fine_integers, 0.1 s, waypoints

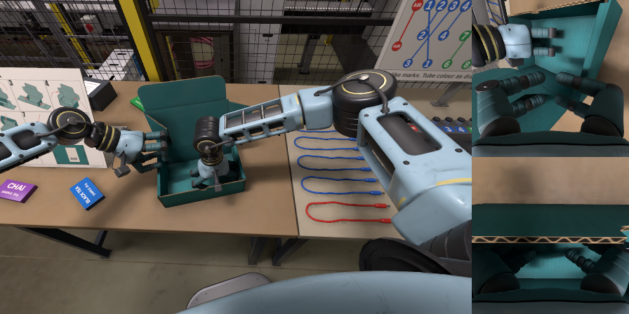R 436 -45 1, 0 0 -100, 4 100 0, 43, tips 19 -30 114, 19 30 114, -19 30 114, -19 -30 114. L 486 72 112, -3 -70 -72, 2 72 -70, 12, tips 19 14 109, 19 -14 110, -19 -14 109, -19 14 109. Base. Camera 121 -19 567, 56 -16 -81, -28 -96 0
43566,-4474,80,573,31391,34,4347,1857,-2999,11393,1857,2969,11402,-1857,2972,11408,-1857,-2995,11392,48585,7201,11240,-480,-28964,11747,1205,1855,1427,10906,1857,-1398,10954,-1857,-1380,10891,-1857,1409,10898,0,0,0

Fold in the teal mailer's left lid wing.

43547,-4534,-641,467,31467,-5,4836,1857,-3197,11592,1857,3268,11598,-1857,3183,11582,-1857,-3193,11590,51732,2961,11040,-497,-28966,11736,1166,1855,1440,10915,1857,-1435,10884,-1857,-1374,10855,-1857,1393,10859,-4,-53,-5
